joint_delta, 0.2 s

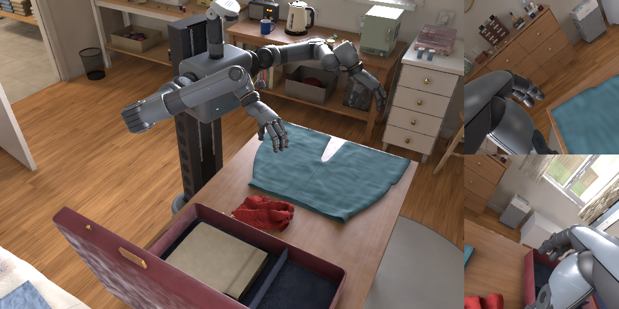R joints 71 85 -37 119 -110 82 -125, 531 -182 309, 23 -2 -97, 97 -5 23, 90, tips 17 -7 124, 28 99 125, 6 100 125, -17 100 121. L joints 36 83 -18 124 60 -84 61, 569 325 252, 8 2 -100, -96 -26 -8, 90, tips 17 7 124, 28 -99 125, 6 -100 125, -17 -100 121. Torso joints 530. Base. Camera 1203 -954 1054, -59 52 -62, 67 74 -2

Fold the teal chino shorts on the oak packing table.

R500434463458459486483484t500508500i499493500m500494500r500491500 L512474465457476519479484t500492500i499507500m500506500r501508500 B500500500
